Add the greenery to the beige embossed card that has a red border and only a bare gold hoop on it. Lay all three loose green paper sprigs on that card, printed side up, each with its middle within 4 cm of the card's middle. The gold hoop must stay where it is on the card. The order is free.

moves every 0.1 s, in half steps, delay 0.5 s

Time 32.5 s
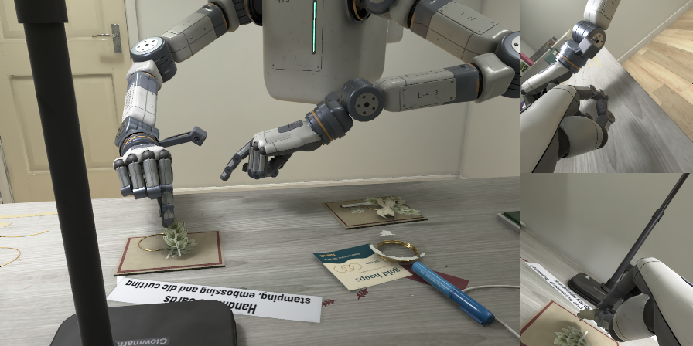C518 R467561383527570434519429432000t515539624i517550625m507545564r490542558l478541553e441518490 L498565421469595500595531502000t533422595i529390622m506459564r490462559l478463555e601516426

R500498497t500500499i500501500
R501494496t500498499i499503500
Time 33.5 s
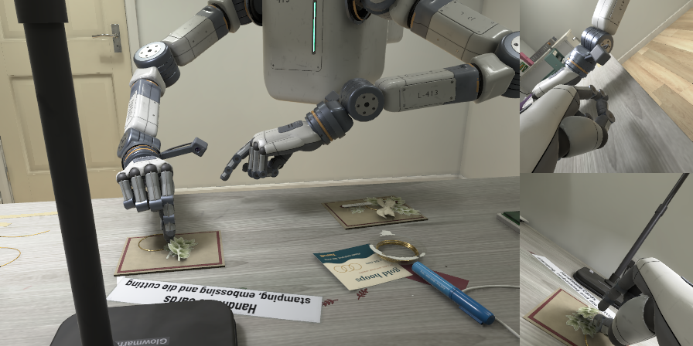C518 R466566384527570434519429432002t515533624i516556625m507544565r490542558l478541553e442519490 L498565421469595500595531502000t533422595i529390622m506459564r490462559l478463555e601516426

R464444557m500500502r500500502
R461438560m500500502
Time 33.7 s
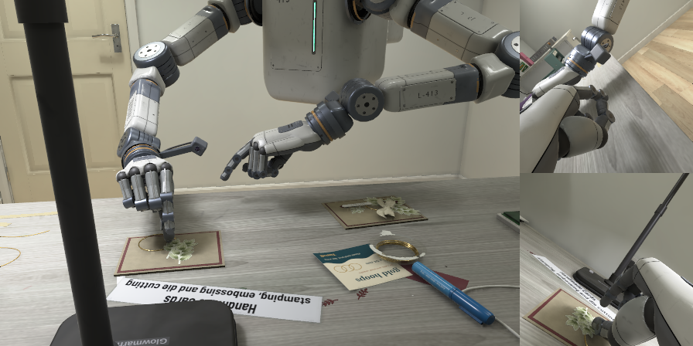C518 R466565385527570434519429432006t515531624i515561625m507544568r490541561l479539556e440519493 L498565421469595500595531502000t533422595i529390622m506459564r490462559l478463555e601516426

R461438560m500499503r500499501l500500501
R464446554r500499501
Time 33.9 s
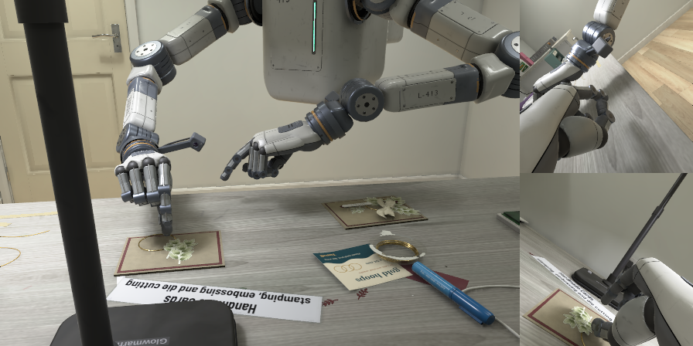C518 R464562389527571434519429432018t515524624i515570625m507544570r490541563l479539557e436518498 L498565421469595500595531502000t533422595i529390622m506459564r490462559l478463555e601516426

R469454546
R479466530
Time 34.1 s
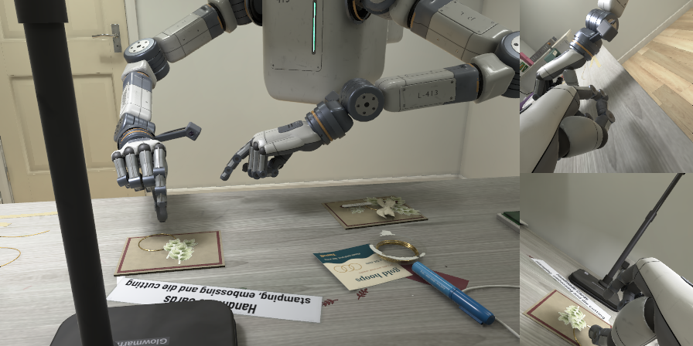C518 R462559394527570434519429432024t515520624i515574625m506544570r490541564l479539558e433517502 L498565421469595500595531502000t533422595i529390622m506459564r490462559l478463555e601516426

R487480519
R493492510
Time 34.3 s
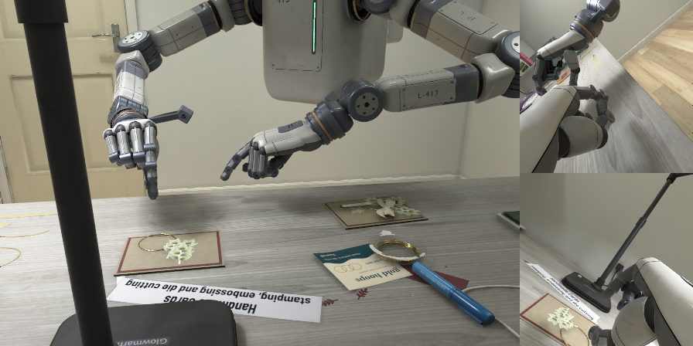C518 R457552400526570434519429432025t515519624i515574625m506544572r490541565l479539559e428512509 L498565421469595500595531502000t533422595i529390622m506459564r490462559l478463555e601516426

hold
hold
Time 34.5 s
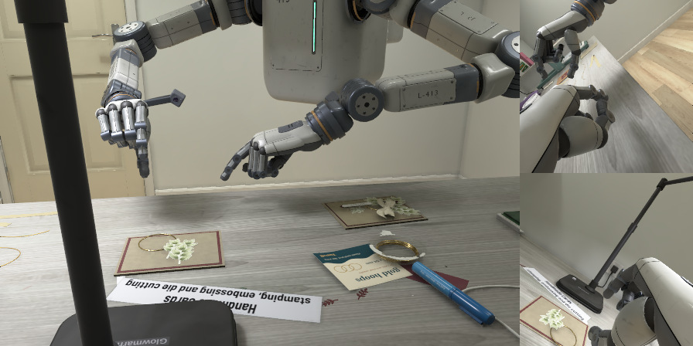C518 R453546407526570434519429432025t515519624i515575625m506543574r490540565l479539559e424507516 L498565421469595500595531502000t533422595i529390622m506459564r490462559l478463555e601516426

hold
hold
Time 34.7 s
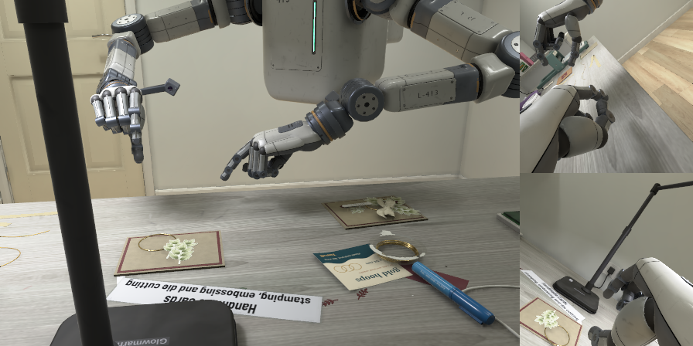C518 R451542410527570434519429432025t515519624i515575625m506543574r490540566l479539560e423503520 L498565421469595500595531502000t533422595i529390622m506459564r490462559l478463555e601516426

hold
hold
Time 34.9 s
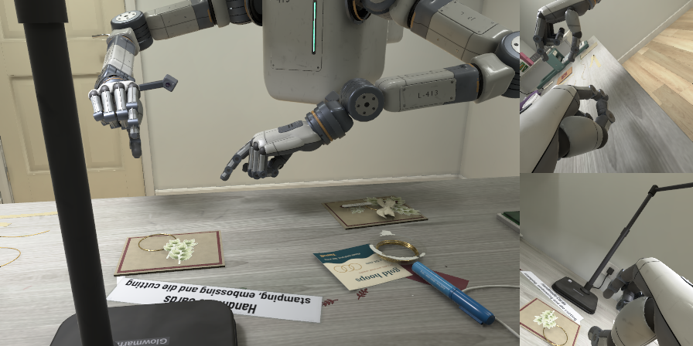C518 R450541412527570434519429432025t515519624i515575625m506543574r490540566l479539560e422502521 L498565421469595500595531502000t533422595i529390622m506459564r490462559l478463555e601516426

hold
hold
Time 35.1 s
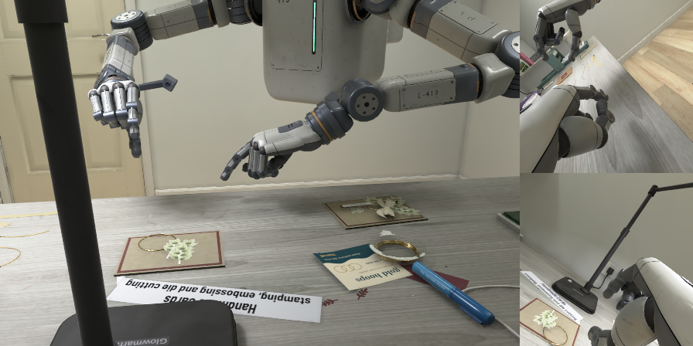C518 R450541412527570434519429432025t515519624i515575625m506543574r490540566l479539560e422502521 L498565421469595500595531502000t533422595i529390622m506459564r490462559l478463555e601516426

hold
hold
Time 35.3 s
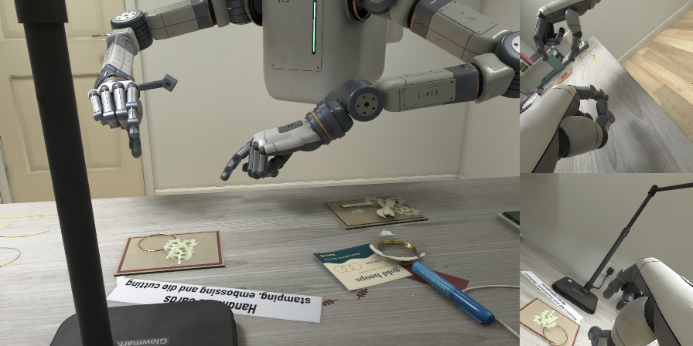C518 R450541411527570434519429432025t515519624i515575625m506543574r490540566l479539560e422502521 L498565421469595500595531502000t533422595i529390622m506459564r490462559l478463555e601516426

hold
hold
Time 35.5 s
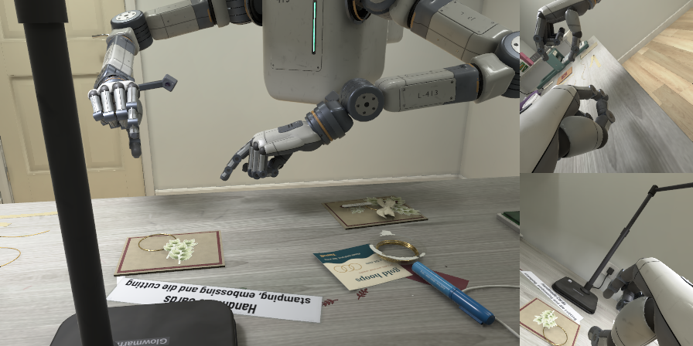C518 R450541411527570434519429432025t515519624i515575625m506543574r490540566l479539560e422502521 L498565421469595500595531502000t533422595i529390622m506459564r490462559l478463555e601516426

hold
hold
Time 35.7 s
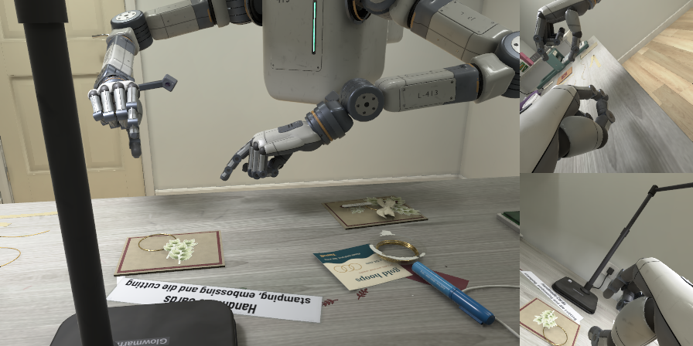C518 R450541411527570434519429432025t515519624i515575625m506543574r490540566l479539560e422502521 L498565421469595500595531502000t533422595i529390622m506459564r490462559l478463555e601516426

done
